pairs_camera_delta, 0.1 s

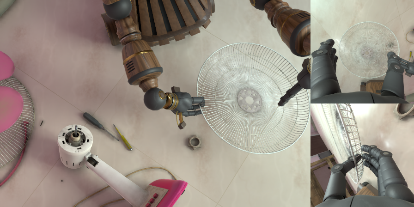R 164 7 1648, 71 9 70, -68 35 64, 0, tips 0 -10 144, 23 7 147, 0 7 147, -23 8 146. L 474 -26 1426, 1 50 87, -94 30 -17, 126, tips 0 76 145, 23 -74 147, 0 -74 147, -23 -74 147. Camera 1709, 2 -33 -94

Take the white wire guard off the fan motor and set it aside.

R: position x=+7 y=+9 z=+27 rotation rx=+0.1 ry=+0.0 rz=-1.5 grip=-1 thumb thumb_x=+0 thumb_y=+26 thumb_z=-16 index index_x=+0 index_y=-17 index_z=-8 middle middle_x=+0 middle_y=-17 middle_z=-8 ring ring_x=+0 ring_y=-18 ring_z=-8 | L: position x=+0 y=+0 z=+0
